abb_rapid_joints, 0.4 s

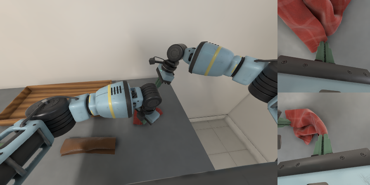R joints 111 35 -93 78 104 -73 -48, 590 -157 121, 3 33 -94, 100 -1 3, 3. L joints 95 0 -88 85 69 -94 31, 443 -70 26, 9 7 -99, -81 -58 -11, 2. Torso joints 452. Base. Head -7 45. Camera 168 -10 510, 71 -9 -70, -12 -99 0
T_ROB_R: MoveAbsJ [111.4,34.7,-92.5,78.3,103.8,-73.0,-48.1], vmax, fine, tool0;
T_ROB_R: g_MoveTo 2.7;
T_ROB_L: MoveAbsJ [95.5,-0.3,-88.4,84.9,69.1,-93.5,30.6], vmax, fine, tool0;
T_ROB_L: g_MoveTo 1.7;
Set_torso [451.9];
Set_base [0.0,0.0,0.0];
Set_head [-6.9,44.6];

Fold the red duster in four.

T_ROB_R: MoveAbsJ [115.5,37.9,-92.6,85.5,99.0,-73.9,-43.8], vmax, fine, tool0;
T_ROB_R: g_MoveTo 3.5;
T_ROB_L: MoveAbsJ [100.7,2.1,-85.5,88.5,71.4,-97.3,24.3], vmax, fine, tool0;
T_ROB_L: g_MoveTo 2.7;
Set_base [0.0,0.1,0.0];
Set_head [-6.8,44.7];
